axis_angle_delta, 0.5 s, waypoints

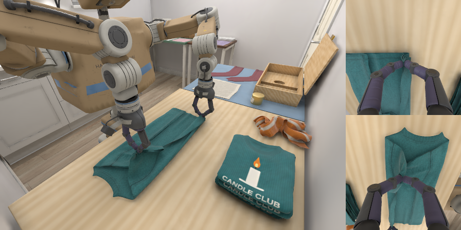R 357 -215 103, 1 0 -100, -100 0 -1, 0, tips 0 -10 144, 0 5 142. L 405 146 41, 0 0 -100, 100 0 0, 0, tips 0 9 143, 0 -7 143. Base. Camera 651 -436 468, -48 67 -57, 82 57 -1

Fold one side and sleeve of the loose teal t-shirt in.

right position: -3.6 0.1 -3.7; rotation: 0.20 0.98 0.00 0.7; thumb: 0.0 2.1 -1.2; index: 0.0 -2.7 -1.7
left position: -0.9 0.0 -0.5; gripper: 0.0; thumb: 0.0 -2.1 -1.1; index: 0.0 2.9 -1.8
base: 0.0 0.0 0.0
